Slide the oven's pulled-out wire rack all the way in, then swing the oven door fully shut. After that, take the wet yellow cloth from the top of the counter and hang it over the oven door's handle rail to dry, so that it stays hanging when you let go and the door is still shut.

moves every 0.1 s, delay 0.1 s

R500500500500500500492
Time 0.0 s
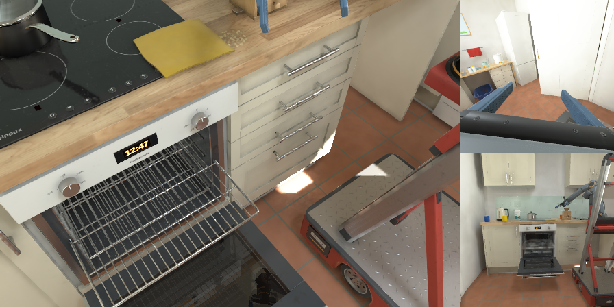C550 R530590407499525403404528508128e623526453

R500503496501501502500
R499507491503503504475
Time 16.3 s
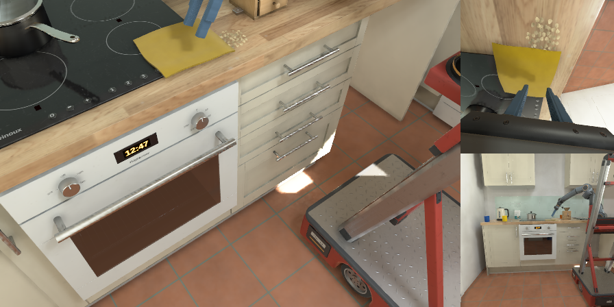C550 R476629457458587473553500415048e604534456

R490524483
R492523487
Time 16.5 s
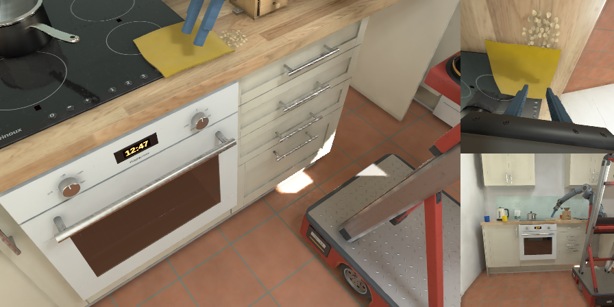C550 R475633454458587473554500416048e601535455

R496518494
R499513498
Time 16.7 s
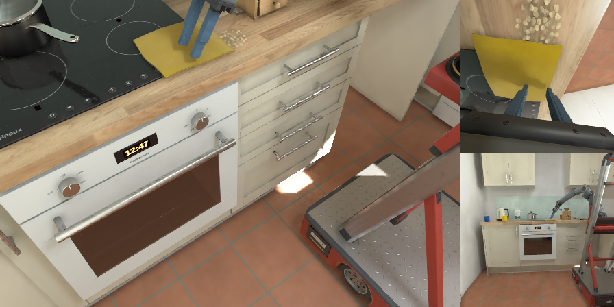C550 R473639451458587473554500416048e598537455

R500509499
R501506499
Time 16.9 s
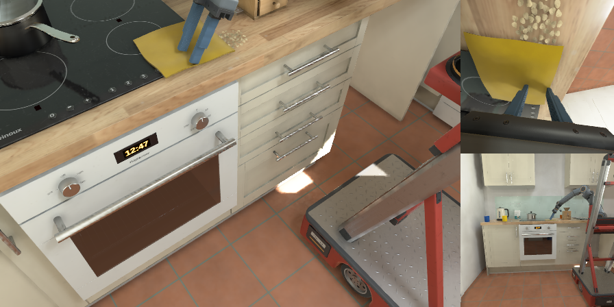C550 R472642451458587473554500416047e597537455

hold
hold
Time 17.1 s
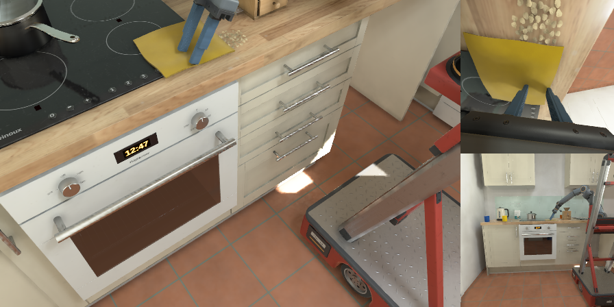C550 R472642451457586473554501416048e597537454

R500505500499499499492
R500505500499499499490
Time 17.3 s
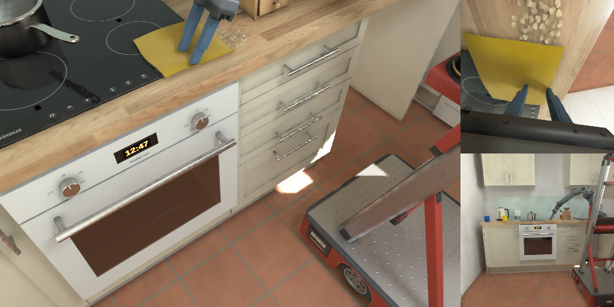C550 R472642451457586474554501416048e597537454

R500505501500500499490
R499505501
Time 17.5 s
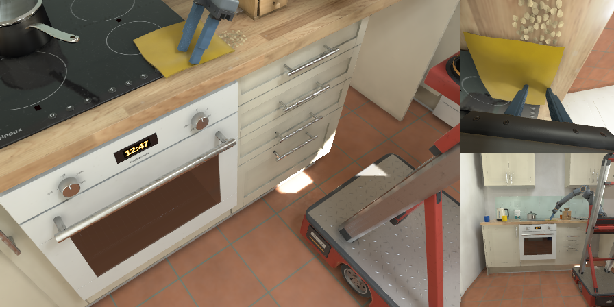C550 R472642451457586473555501416047e597537455

R499505501499500499490
R499505502499500499490
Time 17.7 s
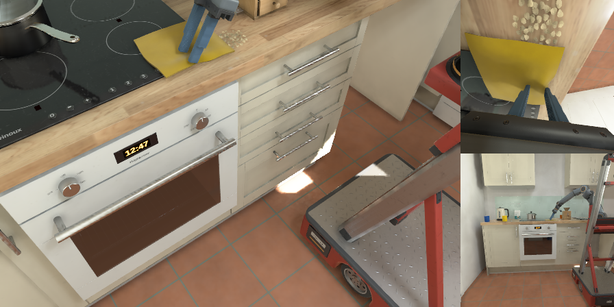C550 R472642451457586473555501416039e597537455

R500506502500500499490
R499506502501500499490
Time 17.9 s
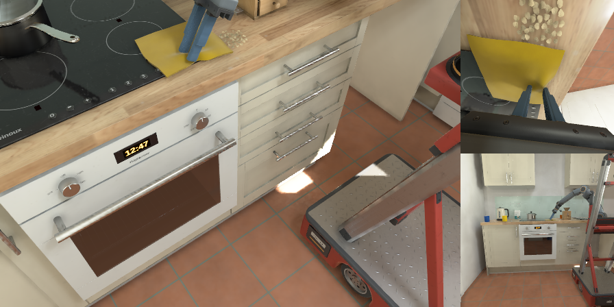C550 R472641451458586472555500416029e596538455

R500506501501500499490
R500506501500500499490
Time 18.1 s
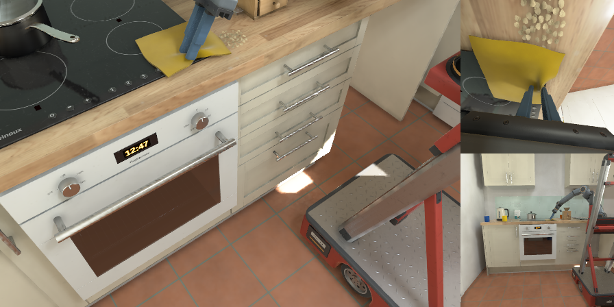C550 R471641452458586473555500416020e596538455

R500506501500500499493
R500506501500500499494
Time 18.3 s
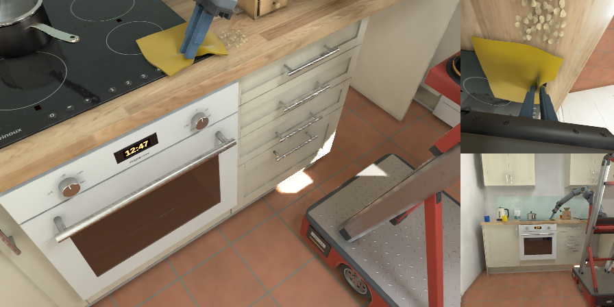C550 R471641452458586472554500416013e596538455

R500506501501500499495
R500506501501500499495
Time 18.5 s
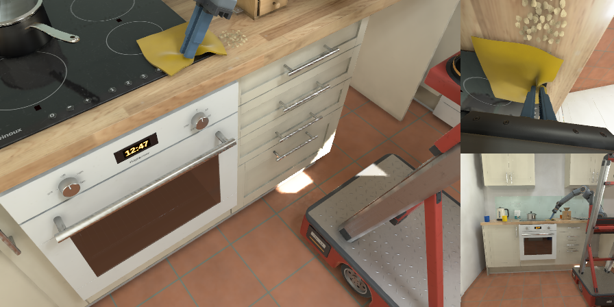C550 R471641452458586472554500416009e596538455

R500506501500500499495
hold
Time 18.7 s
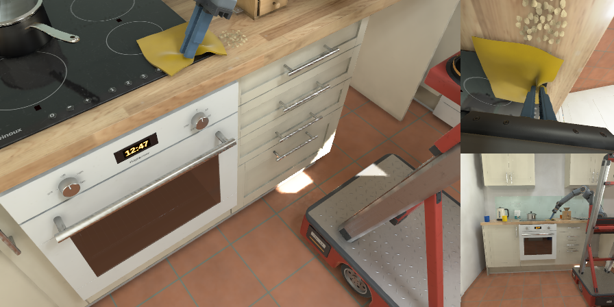C550 R471641452458586473554500416010e596538455

hold
hold
